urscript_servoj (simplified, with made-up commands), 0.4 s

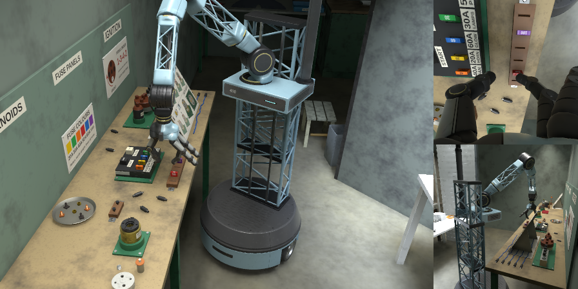R joints 36 45 41 111 -44 41 -87, 675 -54 94, 0 0 -100, -48 88 0, 42, tips 0 -34 176, 30 125 157, 0 32 178, -30 125 157. Torso joints 576. Camera 1707 895 1003, -71 -48 -52, -57 82 2
servoj([0.6322, 0.7840, 0.7135, 1.9330, -0.7740, 0.7230, -1.5173])
rq_move(184)
set_thumb([0.000, -0.034, 0.176])
set_index([0.030, 0.125, 0.157])
set_middle([0.000, 0.032, 0.178])
set_ring([-0.030, 0.125, 0.157])
set_torso([0.576])

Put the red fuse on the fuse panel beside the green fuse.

servoj([0.5408, 0.8235, 0.6596, 1.9475, -0.8166, 0.6614, -1.4245])
rq_move(185)
set_index([0.030, 0.124, 0.157])
